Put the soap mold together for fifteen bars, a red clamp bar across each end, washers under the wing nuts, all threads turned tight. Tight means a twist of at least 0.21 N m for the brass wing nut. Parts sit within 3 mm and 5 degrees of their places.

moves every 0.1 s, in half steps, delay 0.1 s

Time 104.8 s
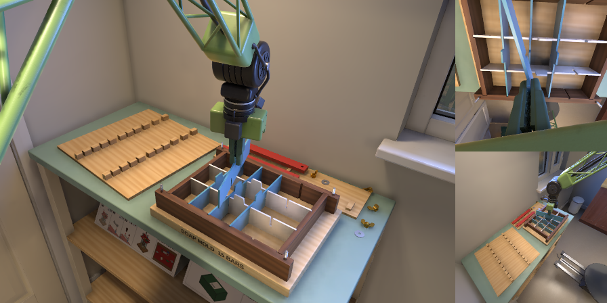C534 R513621410500600500593500462003e473485330

R597506451500532500500
R587526458500528500500
R571542466500524500500
R542548480499514498500
R516540492499506498500
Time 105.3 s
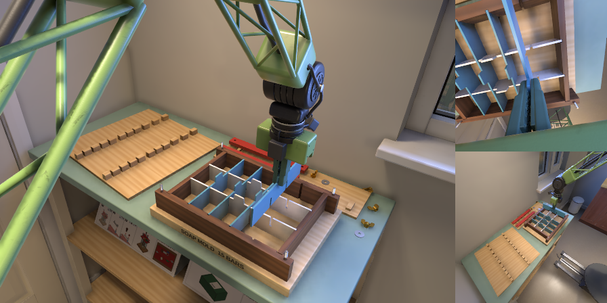C534 R534628400500600500581500442003e486489327

R500520500
R500508500500500500500
R499500498
hold
R500500500
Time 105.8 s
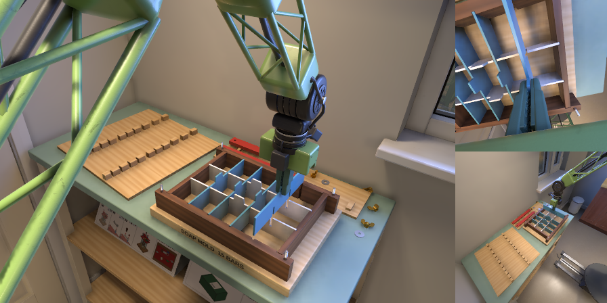C534 R534631400500600500581500441003e487490328

R500508500
R500514500502498499500
R500516500
R500516500
R501528502
